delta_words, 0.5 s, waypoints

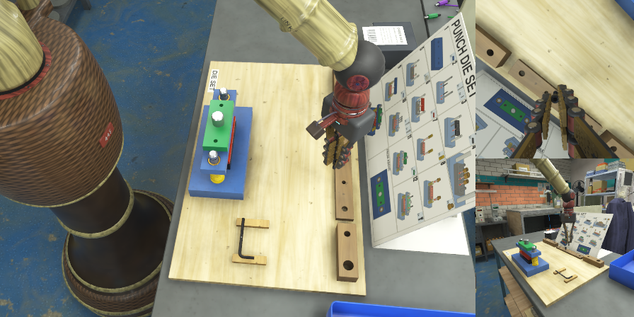R 175 786 505, 1 100 0, -60 1 80, 10. Base. Camera 1774, -5 84 54, 100 5 0

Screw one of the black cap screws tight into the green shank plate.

R left 126 up 56 away 21 ccw 55 tipleft 1 close 3 B500500500
